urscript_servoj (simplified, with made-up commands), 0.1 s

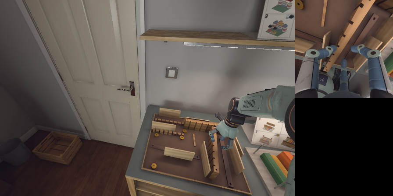R joints 8 29 97 1 49 91, 506 -74 991, 0 0 -100, -16 -99 1, 43, tips 0 -30 147, 26 15 146, -26 15 146. Torso joints 307. Base. Camera 55 229 1574, 78 18 -60, 22 -98 0
servoj([0.1422, 0.5023, 1.6992, 0.0111, 0.8474, 1.5831])
rq_move(177)
set_thumb([0.000, -0.030, 0.147])
set_index([0.026, 0.015, 0.146])
set_middle([-0.026, 0.015, 0.146])
set_torso([0.307])
set_base([0.000, 0.000, 0.0000])

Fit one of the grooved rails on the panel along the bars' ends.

servoj([0.1400, 0.5225, 1.6992, 0.0111, 0.8276, 1.5850])
rq_move(176)
set_index([0.026, 0.015, 0.147])
set_middle([-0.026, 0.015, 0.147])
